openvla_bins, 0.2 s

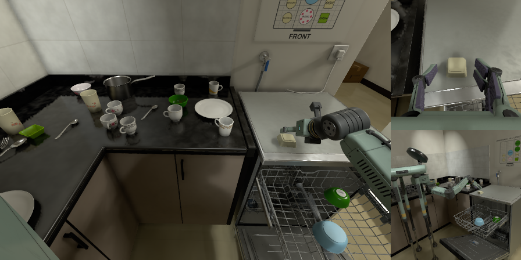R 388 8 651, 12 9 99, 99 10 -12, 79. Base. Head 32 39. Camera 1346, 0 -78 -63

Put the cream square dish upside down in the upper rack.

130 131 140 128 127 127 169 128 128 128 128 128
